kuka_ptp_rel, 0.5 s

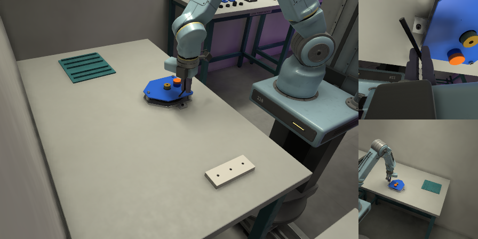R joints 33 33 22 117 -32 42 -32, 483 -119 70, -4 0 -100, 43 -90 -2, 5. Torso joints 530. Base. Camera 924 501 543, -44 -65 -62, -85 52 6

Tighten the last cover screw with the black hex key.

PTP_REL {A1 -2.41, A2 0.10, A3 -6.14, A4 -2.03, A5 7.31, A6 0.30, A7 17.64}
GRIP(0.0)
